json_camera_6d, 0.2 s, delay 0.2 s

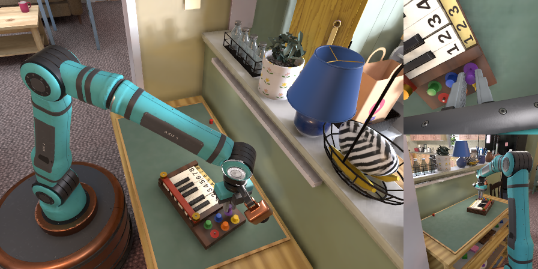R 91 235 919, -5 73 68, 93 -22 30, 16. Camera 863, 5 -73 -68
{"arm": {"position": [0.091, 0.235, 0.919], "rotation": [-0.368, -0.652, 0.664, 0.929, -0.217, 0.301], "gripper": 0.016}}

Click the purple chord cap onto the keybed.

{"arm": {"position": [0.090, 0.239, 0.923], "rotation": [-0.368, -0.650, 0.665, 0.928, -0.217, 0.301], "gripper": 0.000}}
